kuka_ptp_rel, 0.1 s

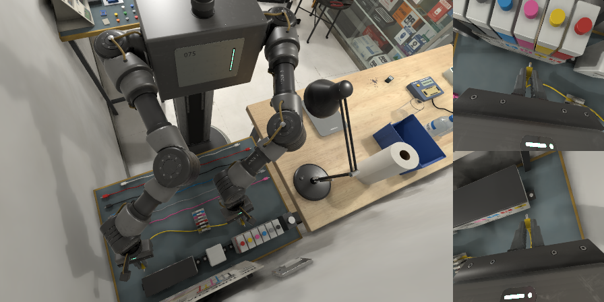R joints 85 -16 112 85 55 -25 26, 630 -392 72, 42 -2 -91, -4 -100 1, 11. L joints 88 -14 -122 65 -68 -14 1, 602 1 73, 40 19 -90, 17 -98 -13, 11. Torso joints 840. Base. Camera 645 -186 1020, -33 22 -92, 32 94 11

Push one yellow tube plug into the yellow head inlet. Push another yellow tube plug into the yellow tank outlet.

R: PTP_REL {A1 -0.50, A2 0.29, A3 0.09, A4 -1.09, A5 -0.30, A6 -0.03, A7 -0.25}
R: GRIP(0.3)
L: PTP_REL {A1 -0.92, A2 0.15, A3 0.60, A4 -1.09, A5 0.39, A6 -0.77, A7 -2.35}
L: GRIP(0.0)
SET_torso({t1 -0.9})
